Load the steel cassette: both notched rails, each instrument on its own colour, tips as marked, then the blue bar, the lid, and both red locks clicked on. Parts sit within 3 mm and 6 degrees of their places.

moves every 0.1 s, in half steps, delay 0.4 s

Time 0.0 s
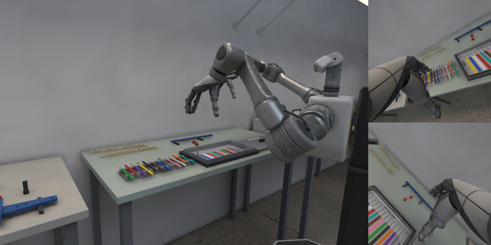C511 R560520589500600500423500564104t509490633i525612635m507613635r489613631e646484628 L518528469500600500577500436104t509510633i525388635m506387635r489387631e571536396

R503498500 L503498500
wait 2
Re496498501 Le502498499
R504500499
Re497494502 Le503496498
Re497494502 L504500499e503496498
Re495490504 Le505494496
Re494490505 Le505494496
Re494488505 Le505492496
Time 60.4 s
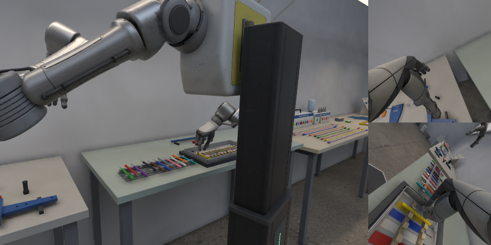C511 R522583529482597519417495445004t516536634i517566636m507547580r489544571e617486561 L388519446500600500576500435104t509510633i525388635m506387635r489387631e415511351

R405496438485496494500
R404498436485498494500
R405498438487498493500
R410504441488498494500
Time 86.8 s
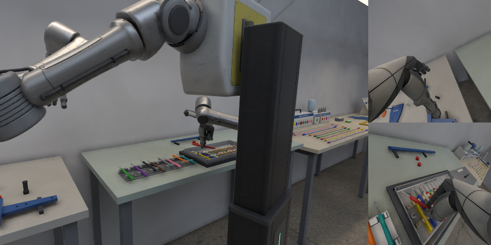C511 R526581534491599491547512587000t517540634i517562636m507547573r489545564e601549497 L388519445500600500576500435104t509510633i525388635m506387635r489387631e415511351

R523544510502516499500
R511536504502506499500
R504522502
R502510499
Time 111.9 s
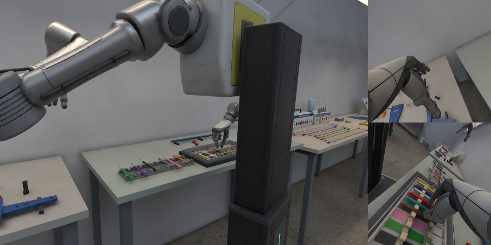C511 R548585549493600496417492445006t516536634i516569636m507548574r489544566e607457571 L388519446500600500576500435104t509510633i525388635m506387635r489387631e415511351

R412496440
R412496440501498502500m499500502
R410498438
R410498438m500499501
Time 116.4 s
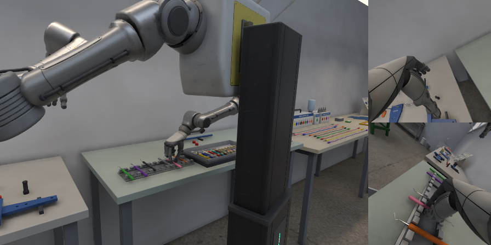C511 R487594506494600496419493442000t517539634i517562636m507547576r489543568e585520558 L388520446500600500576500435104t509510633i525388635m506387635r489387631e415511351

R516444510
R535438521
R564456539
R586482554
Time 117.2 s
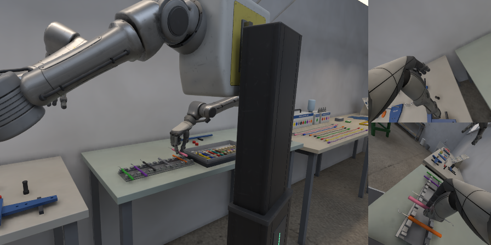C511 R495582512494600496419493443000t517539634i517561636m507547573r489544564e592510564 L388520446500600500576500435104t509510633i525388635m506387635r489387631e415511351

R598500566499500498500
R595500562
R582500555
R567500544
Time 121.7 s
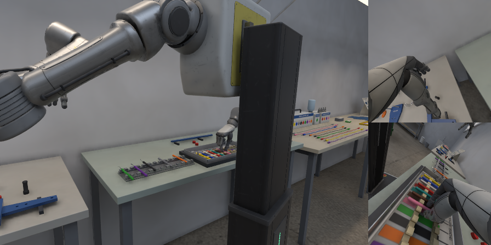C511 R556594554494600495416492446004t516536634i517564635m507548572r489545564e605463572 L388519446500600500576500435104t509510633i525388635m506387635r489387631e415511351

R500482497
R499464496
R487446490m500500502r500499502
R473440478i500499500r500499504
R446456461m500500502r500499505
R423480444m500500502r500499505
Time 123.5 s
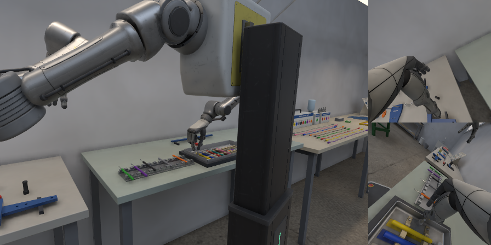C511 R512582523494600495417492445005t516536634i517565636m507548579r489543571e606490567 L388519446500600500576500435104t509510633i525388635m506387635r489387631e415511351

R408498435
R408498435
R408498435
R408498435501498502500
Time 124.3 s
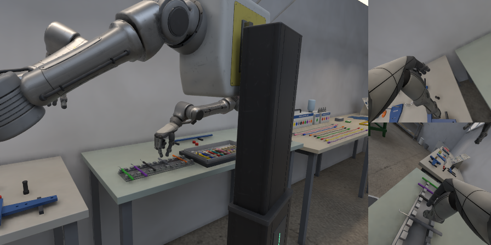C511 R473582496495600495418493444004t516536634i517565636m507547580r489543571e571524559 L388520446500600500576500435104t509510633i525388635m506387635r489387631e415511351

R416504439500500503500
R426512449
R453522466
R480526485
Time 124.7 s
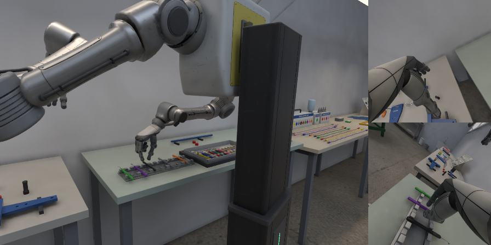C511 R454582483495600496418493443004t516536634i517565636m507547580r489543571e549533550 L388520446500600500576500435104t509510633i525388635m506387635r489387631e415511351

R498520497
hold
R504502502
hold
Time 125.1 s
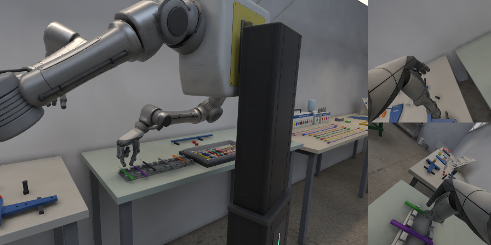C511 R439585472495600496418493443004t516536634i517565636m507547580r489543571e534536540 L387520445500600500576500435104t509510633i525388635m506387635r489387631e415511351

hold
hold
hold
R503498500
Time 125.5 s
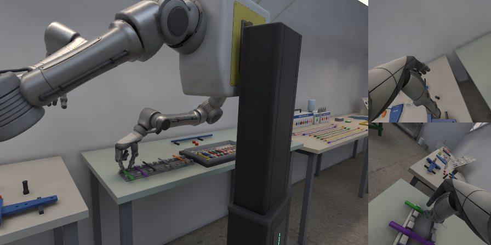C511 R438587471494600495418492443004t516536634i517565636m507547580r489543571e534537538 L388520446500600500576500435104t509510633i525388635m506387635r489387631e415511351

R504498502
hold
R504498502
hold
hold
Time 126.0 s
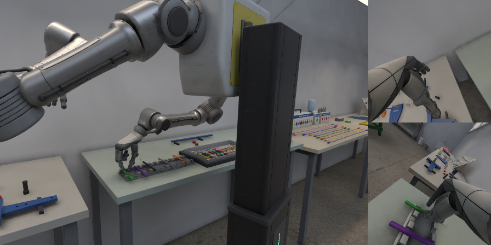C511 R438588472494600496418492443004t516536634i517565636m507547580r489543571e534538538 L388520445500600500576500435104t509510633i525388635m506387635r489387631e415511351

hold
R506510501500498500500
R506524501
R506530501
R503528500
R503518500
hold
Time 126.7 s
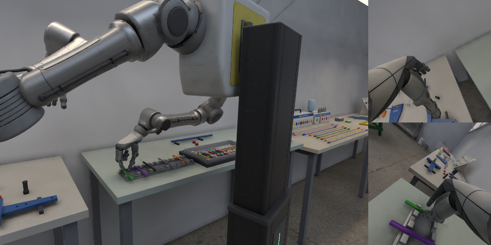C511 R439588472494600496418492443004t516536634i517565636m507547580r489543571e534537538 L388520445500600500576500435104t509510633i525388635m506387635r489387631e415511351

hold
Rt500502500i500497500
Rt501505500i500494500
Rt501505500i501493500
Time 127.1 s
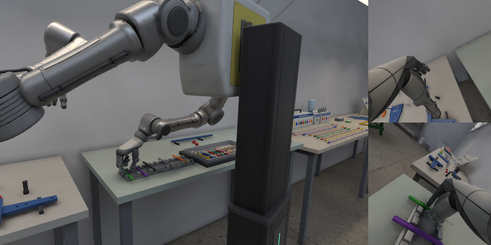C511 R439594472494600495419492442004t516536634i517565636m507547580r489543571e535539537 L388520445500600500576500435104t509510633i525388635m506387635r489387631e415511351

Rt501505500i501493500
Rt500504499i501494498m500500499
Rt501506498i501493497m500500497r500500497
Rm500500496
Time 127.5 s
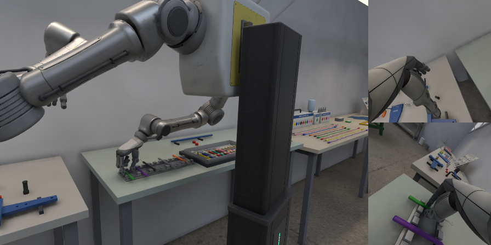C511 R439594472494600495419492442000t516538635i517562636m507547580r489543571e535539537 L388520445500600500576500435104t509510633i525388635m506387635r489387631e415511351

Rr500500497
Rm500500497r500500497
Rm500500497r500500497
hold
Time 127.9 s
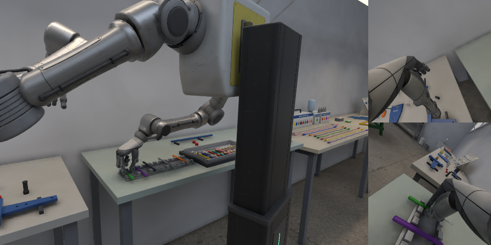C511 R439594472494600495419492442000t517539635i517561636m507547578r489544569e535539537 L388520445500600500576500435104t509510633i525388635m506387635r489387631e415511351

R503496500m500500497r500501498
R503482500
R504466502
R513446507
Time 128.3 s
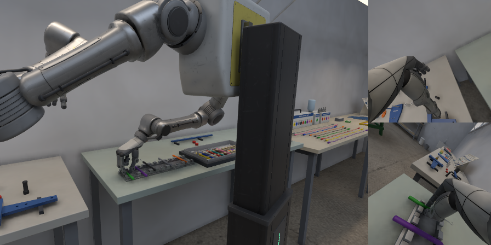C511 R439594472494600495419492442000t517539635i517561636m507547574r489544566e535539537 L388520445500600500576500435104t509510633i525388635m506387635r489387631e415511351

R529438518
R554452536
R578476553e572472553
R595494562499500498500e592468555
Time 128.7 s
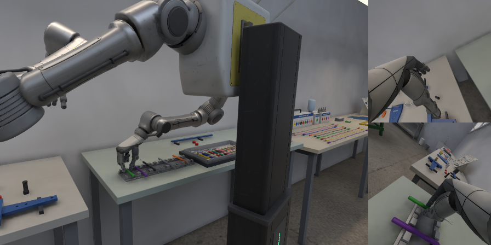C511 R439590472494600496419492442000t517539635i518561636m507547572r489545564e535538538 L388520445500600500576500435104t509510633i525388635m506387635r489387631e415511351

R598500563
R596502564
R594500564
R594500564499500498500
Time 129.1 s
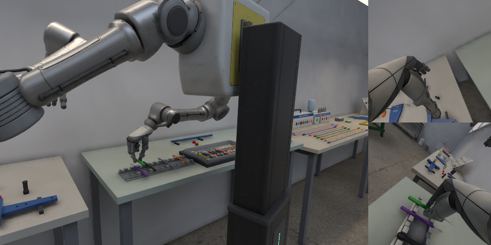C511 R451581481494600496419492443000t517539635i518561636m507547572r489545564e544534547 L387520446500600500576500435104t509510633i525388635m506387635r489387631e415510351

R595500562
R596500564
R596500564499500498500
R595500562
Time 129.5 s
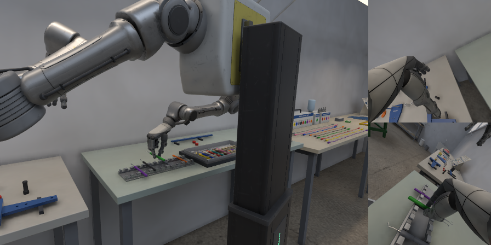C511 R470582494494600495419492443000t517539635i518561636m507547572r489545564e565527556 L388520446500600500576500435104t509510633i525388635m506387635r489387631e415510351

R594500564
R592500562
R594500564499498498500
R595500562
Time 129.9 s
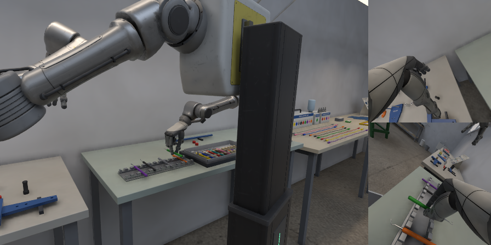C511 R490582508494600494418492443000t517539635i518561636m507547572r489545564e585513563 L388520446500600500576500435104t509510633i525388635m506387635r489387631e415510351

R595500562
R595500562
R591500561499500498500
R578498551
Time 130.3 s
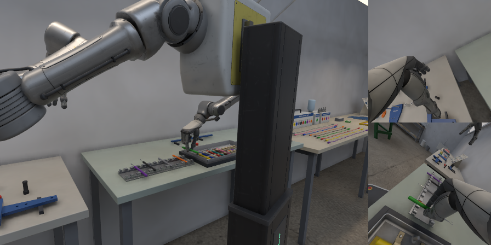C511 R508582521494600494419492442000t517539635i518561636m507547572r489545564e601495567 L388520446500600500576500435104t509510633i525388635m506387635r489387631e415510351

R563498542
R556500535
R559500540500500497500
R568500548e455440520
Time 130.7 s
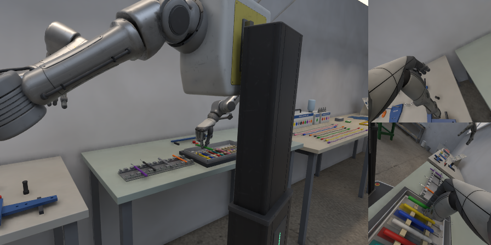C511 R527582534494600493419491442000t517539635i518561636m507547572r489545564e607473570 L388519446500600500576500435104t509510633i525388635m506387635r489387631e415510351

R579500552e484462505
R589500552498498497500e506476495
R591506551e518488491
R575526543e519516492
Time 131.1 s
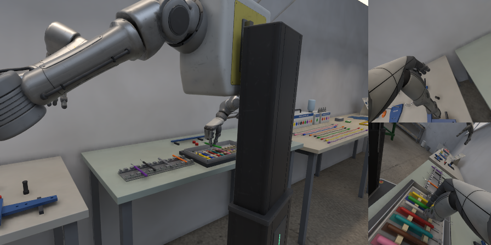C511 R539582543494600493418491443000t517539635i518561636m507547572r489545564e600458575 L388520446500600500576500435104t509510633i525388635m506387635r489387631e415510351

R551542529499500498500e509538498
R524544514e503542500 Le497500502
R505534503e504534499
R499516498e506520498
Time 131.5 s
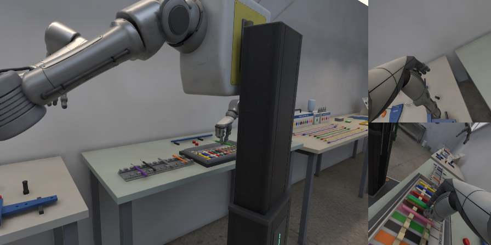C511 R556583555495600492419492442000t517539635i518561636m507547572r489545564e601451574 L388519446500600500576500435104t509510633i525388635m506387635r489387631e415510351

R502506496e506508498
Re503502500
hold
hold
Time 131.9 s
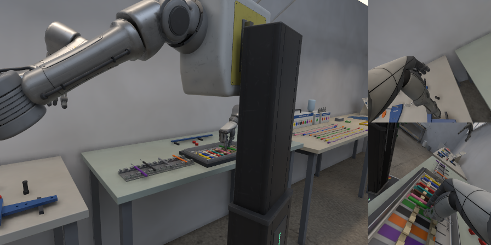C511 R561591558496600491419492442000t517539635i518561636m507547572r489545564e602459573 L388520446500600500576500435104t509510633i525388635m506387635r489387631e415510351

hold
hold
hold
R499498496
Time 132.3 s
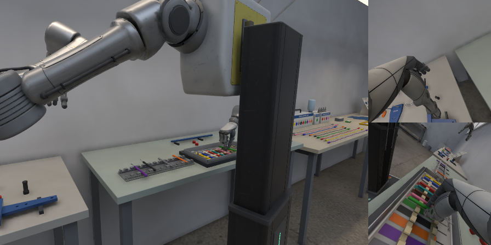C511 R561591558496600492419492442000t517539635i518561636m507547572r489545564e603460573 L388519446500600500576500435104t509510633i525388635m506387635r489387631e415510351

hold
hold
R500498497
hold
Rt502507498i501495499r500501499
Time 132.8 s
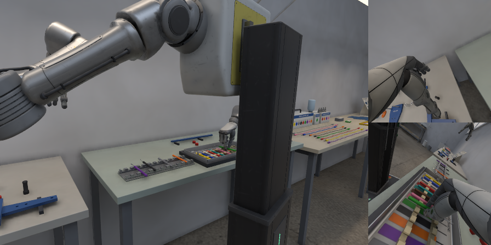C511 R561591558496600492419492442000t517539635i518561636m507547572r489545564e603460573 L388519446500600500576500435104t509510633i525388635m506387635r489387631e415510351

R500502497504504502500
R500506497507508505500
R503508498507508505500
R503510498t501505498i500494498
R500508497503502500500t501502499i500497499
R499504498t500499500i501500500
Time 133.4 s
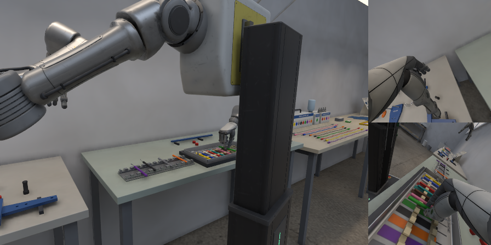C511 R560591557495600493418492443000t517539634i518561636m507547572r489545563e604460573 L388519446500600500576500435104t509510633i525388635m506387635r489387631e415510351

Ri500501500
Ri500502500
Rt500499500
Rt500498500i500503500
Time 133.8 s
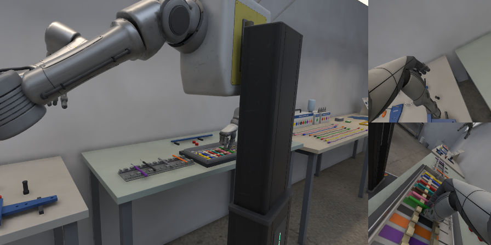C511 R561594557493600496416492446000t517539634i517561636m507547572r489546563e606462572 L388519446500600500576500435104t509510633i525388635m506387635r489387631e415510351

Rt499496500i499506500
Ri499507500
Rt500499500i499507501
Rt500501500i499508501
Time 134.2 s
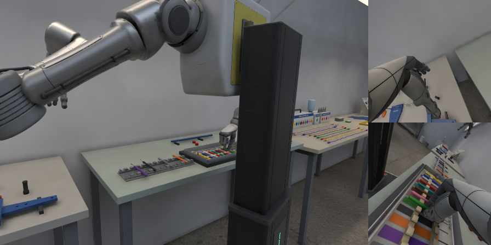C511 R561594557493600496416492446001t516537635i518562636m507547572r489546563e606462571 L388519446500600500576500435104t509510633i525388635m506387635r489387631e415510351

hold
R499498498i499508502
Ri499508502
Ri499508502
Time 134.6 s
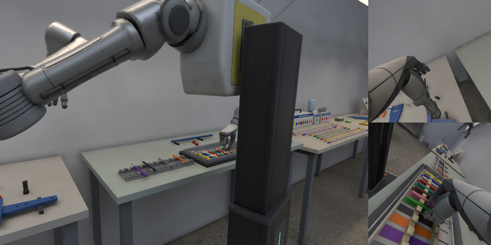C511 R561594558493600496416492446005t516534635i518564635m507547572r489546563e606462571 L388519446500600500576500435104t509510633i525388635m506387635r489387631e415510351

Ri499508502
Ri499509502
hold
hold
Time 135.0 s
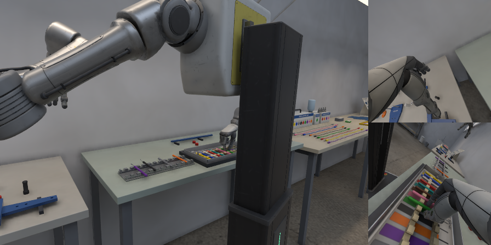C511 R561594558493600496416492446005t516535635i518566636m507547572r489546563e606462571 L388519446500600500576500435104t509510633i525388635m506387635r489387631e415510351

hold
R498482497
R495464494
R486446488i499506501
R471440479i499499500m500500502r500499502
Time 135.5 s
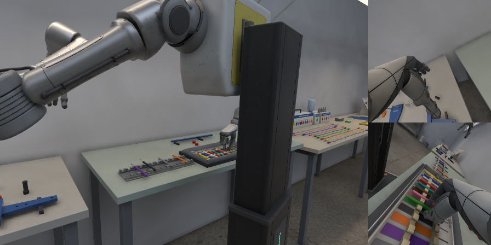C511 R561594558493600496416492446006t516535635i518567636m507547572r489546563e606462571 L388519446500600500576500435104t509510633i525388635m506387635r489387631e415510351

R443456463i500494499m500500505r500498505
R419480449500498500500t500501500i500492498m500500505r500499506
R406494442m500500505r500499505
R403498442i500497499r500500503
